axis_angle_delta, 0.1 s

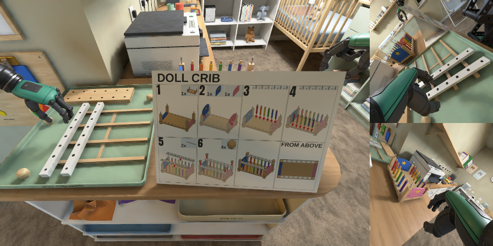R 696 -305 196, 20 21 -96, 67 69 29, 34, tips 15 22 124, 24 71 125, 6 71 125, -10 40 66, -21 39 60. L 489 528 78, 2 1 -100, -25 97 1, 43, tips 15 -16 124, 24 -74 125, 6 -75 126, -10 -40 66, -21 -39 59. Base. Head 11 34. Camera 170 18 457, 69 16 -71, 19 -98 -4

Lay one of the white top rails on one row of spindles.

right position: 0.0 0.0 0.0; gripper: 3.4; thumb: 0.0 0.0 0.0; index: 0.0 0.0 0.0; ring: 0.0 -0.1 0.0; little: 0.0 0.0 0.0
left position: -0.1 0.0 -0.7; gripper: 4.2; thumb: 0.0 -0.2 0.0; index: 0.0 -0.1 0.0; middle: 0.0 -0.1 0.0; ring: 0.0 -0.1 -0.1; little: 0.0 -0.1 0.0
base: 0.0 0.0 0.0
